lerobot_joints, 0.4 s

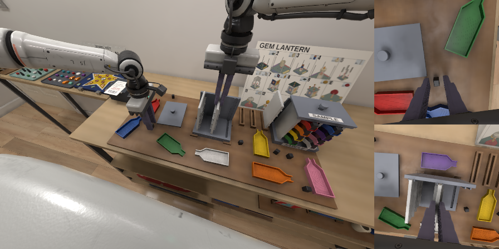R joints 120 -1 -118 66 -50 80 54, 503 19 972, 0 0 -100, 3 -100 0, 7. L joints 114 55 -125 112 -83 71 -31, 424 278 837, 0 0 -100, -99 -15 0, 30. Torso joints 299. Base. Camera 142 23 1262, 60 19 -78, 31 -95 0
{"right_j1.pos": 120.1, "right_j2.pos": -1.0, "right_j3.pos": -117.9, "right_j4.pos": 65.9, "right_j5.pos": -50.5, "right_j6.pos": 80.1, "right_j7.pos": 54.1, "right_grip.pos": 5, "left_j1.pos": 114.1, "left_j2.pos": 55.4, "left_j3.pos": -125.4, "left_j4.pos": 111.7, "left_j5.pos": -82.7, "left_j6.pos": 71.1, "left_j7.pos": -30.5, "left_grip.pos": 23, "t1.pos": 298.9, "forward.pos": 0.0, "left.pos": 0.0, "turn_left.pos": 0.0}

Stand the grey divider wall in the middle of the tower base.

{"right_j1.pos": 119.0, "right_j2.pos": -1.0, "right_j3.pos": -118.5, "right_j4.pos": 66.5, "right_j5.pos": -51.1, "right_j6.pos": 78.7, "right_j7.pos": 54.4, "right_grip.pos": 13, "left_j1.pos": 114.1, "left_j2.pos": 55.4, "left_j3.pos": -125.4, "left_j4.pos": 111.6, "left_j5.pos": -82.7, "left_j6.pos": 71.1, "left_j7.pos": -30.5, "left_grip.pos": 0, "t1.pos": 298.8, "forward.pos": 0.0, "left.pos": 0.0, "turn_left.pos": 0.0}
